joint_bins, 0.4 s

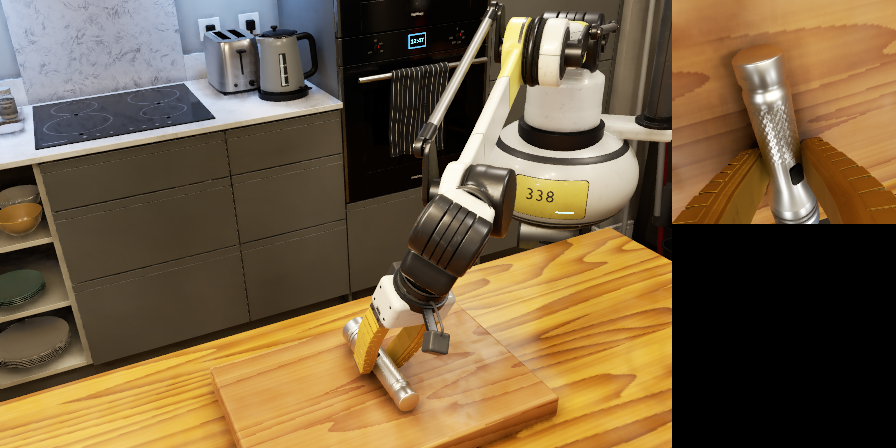R joints 4 80 108 -25 98 130, 782 -164 55, -17 -40 -90, 70 -69 17, 26. Torso joints 254. Camera 1465 78 639, -82 -35 -45, -37 93 -5

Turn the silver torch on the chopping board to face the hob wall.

128 131 127 128 129 129 7 128
